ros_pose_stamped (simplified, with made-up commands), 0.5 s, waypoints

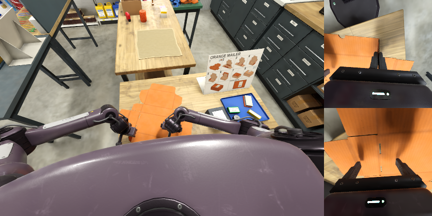R 318 -102 33, 20 -7 -98, 34 94 0, 104. L 310 169 55, 0 0 -100, 35 94 0, 2. Base. Head -9 63. Camera 117 -9 762, 45 -7 -89, -15 -99 0
right_pose: {position: {x: 0.3175, y: -0.1017, z: 0.0334}, orientation: {x: 0.173, y: 0.979, z: -0.018, w: 0.103}}
right_gripper: {position: 0.1040}
left_pose: {position: {x: 0.3099, y: 0.1691, z: 0.0546}, orientation: {x: 0.177, y: 0.984, z: 0.000, w: 0.000}}
left_gripper: {position: 0.0022}
base: {forward: 0.0000, left: 0.0000, turn_left: 0.000}
head: {pan: -0.150, tilt: 1.099}

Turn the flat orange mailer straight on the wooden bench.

right_pose: {position: {x: 0.3650, y: -0.1164, z: 0.0334}, orientation: {x: 0.071, y: 0.992, z: -0.009, w: 0.104}}
left_pose: {position: {x: 0.3014, y: 0.1473, z: 0.0540}, orientation: {x: 0.073, y: 0.997, z: 0.001, w: 0.000}}
left_gripper: {position: 0.0001}
base: {forward: 0.0001, left: 0.0002, turn_left: 0.001}
